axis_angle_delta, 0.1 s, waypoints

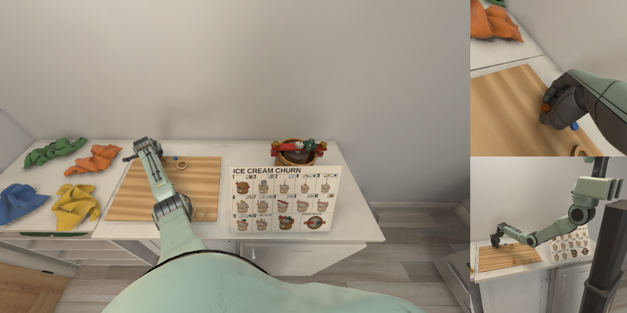R 854 88 32, 0 0 -100, 100 -9 0, 28, tips 19 33 149, 30 79 150, 8 80 150, -13 48 80. Base. Head -25 49. Camera 101 -34 791, 60 -28 -75, -43 -90 0

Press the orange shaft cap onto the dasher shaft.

position: 0.0 0.0 -0.1; rotation: -0.20 0.98 -0.07 0.2; gripper: 1.6; thumb: 0.0 0.6 0.0; index: 0.0 -0.7 0.0; middle: 0.0 -0.5 0.0; ring: 0.0 0.0 0.1
base: 0.0 0.0 0.0
head: 0.9 0.0
